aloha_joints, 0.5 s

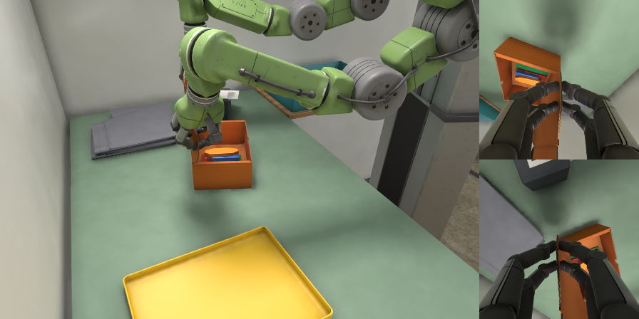R joints -8 -14 76 49 123 144 -28, 499 -142 173, 0 0 -100, -93 36 0, 0, tips 18 -8 144, 18 5 144, -18 6 144, -18 -7 145. L joints 8 -22 63 71 164 128 -23, 497 137 163, 19 -46 -87, 93 38 0, 0, tips 18 7 144, 18 -6 143, -18 -6 144, -18 7 144. Torso joints 776. Base. Camera 427 812 540, -4 -84 -54, -100 5 0
[0.147, -0.385, 1.100, 1.234, 2.862, 2.227, -0.401, 0.00, 0.018, 0.007, 0.144, 0.018, -0.006, 0.143, -0.018, -0.006, 0.144, -0.018, 0.007, 0.144, -0.131, -0.253, 1.330, 0.854, 2.153, 2.505, -0.488, 0.00, 0.018, -0.008, 0.144, 0.018, 0.005, 0.144, -0.018, 0.006, 0.144, -0.018, -0.007, 0.145, 0.776, 0.000, 0.000, 0.000]

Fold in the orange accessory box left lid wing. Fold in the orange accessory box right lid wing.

[0.068, -0.522, 0.998, 1.536, 2.863, 2.025, 0.119, 0.00, 0.018, -0.008, 0.136, 0.018, 0.015, 0.130, -0.018, 0.018, 0.130, -0.018, -0.017, 0.130, -0.157, -0.285, 1.290, 0.962, 2.086, 2.587, -0.148, 0.00, 0.018, 0.008, 0.135, 0.018, -0.018, 0.130, -0.018, -0.019, 0.129, -0.018, 0.020, 0.128, 0.776, 0.000, 0.000, 0.000]
